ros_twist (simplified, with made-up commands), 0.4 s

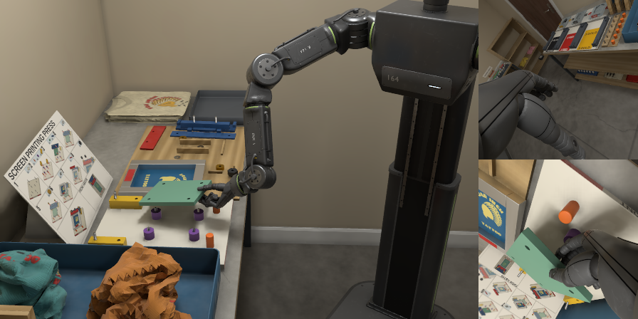R 523 -452 123, 36 -93 10, 0 -11 -99, 8, tips 13 40 103, 19 61 104, 5 60 104, -8 36 47, -18 35 43. L 501 285 492, 0 0 -100, -100 0 0, 81, tips 13 10 103, 18 -89 104, 3 -90 105, -11 -90 102, -24 -88 86. Base. Camera 1524 448 962, -70 -53 -48, -59 80 -2

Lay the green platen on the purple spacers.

right_twist: {linear: {x: 0.067, y: 0.051, z: -0.020}, angular: {x: -0.05, y: 0.01, z: 0.37}}
right_gripper: {position: 0.000}
right_thumb: {thumb_x: 0.000, thumb_y: 0.000, thumb_z: 0.000}
right_index: {index_x: 0.000, index_y: 0.000, index_z: 0.000}
right_middle: {middle_x: 0.000, middle_y: 0.000, middle_z: 0.000}
right_ring: {ring_x: 0.000, ring_y: 0.000, ring_z: 0.000}
right_little: {little_x: 0.000, little_y: 0.000, little_z: 0.000}
left_twist: {linear: {x: 0.000, y: 0.000, z: 0.000}, angular: {x: 0.00, y: 0.00, z: 0.00}}
left_gripper: {position: 0.081}
left_thumb: {thumb_x: 0.000, thumb_y: 0.000, thumb_z: 0.000}
left_index: {index_x: 0.000, index_y: 0.000, index_z: 0.000}
left_middle: {middle_x: 0.000, middle_y: 0.000, middle_z: 0.000}
left_ring: {ring_x: 0.000, ring_y: 0.000, ring_z: 0.000}
left_little: {little_x: 0.000, little_y: 0.000, little_z: 0.000}
cmd_vel: {linear: {x: 0.000, y: 0.000}, angular: {z: 0.000}}
